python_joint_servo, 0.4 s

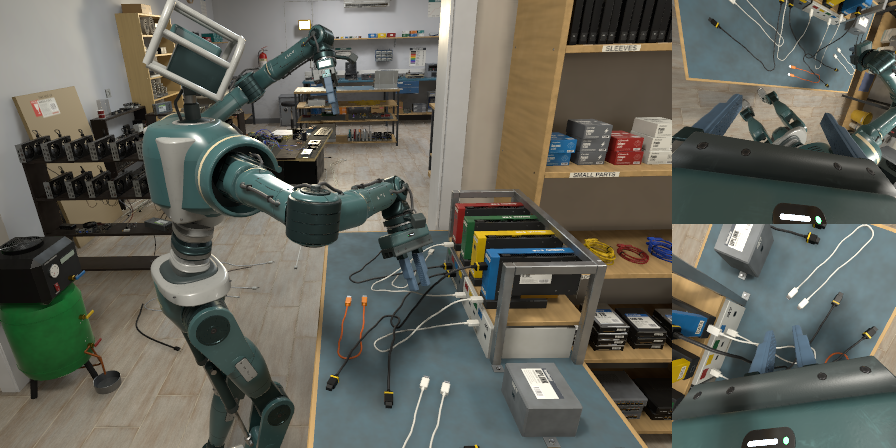R joints 61 95 -70 123 62 -94 118, 317 -515 1017, 1 -48 -88, -100 -3 0, 25. L joints 115 19 -75 70 -55 99 -153, 453 10 1330, -9 -43 -90, -59 -71 40, 110. Torso joints 461. Base. Camera -287 -1109 1514, 51 77 -39, 83 -56 -3
right.servo_j([1.059, 1.666, -1.219, 2.154, 1.079, -1.647, 2.065])
right.gripper.move(0.025)
left.servo_j([2.008, 0.330, -1.315, 1.218, -0.966, 1.723, -2.673])
left.gripper.move(0.110)
torso.move(0.461)
base.move(0.000, 0.000, 0.000)

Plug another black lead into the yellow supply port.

right.servo_j([1.094, 1.898, -1.392, 2.180, 1.146, -1.584, 2.291])
left.servo_j([2.010, 0.327, -1.315, 1.212, -0.966, 1.726, -2.674])
torso.move(0.460)
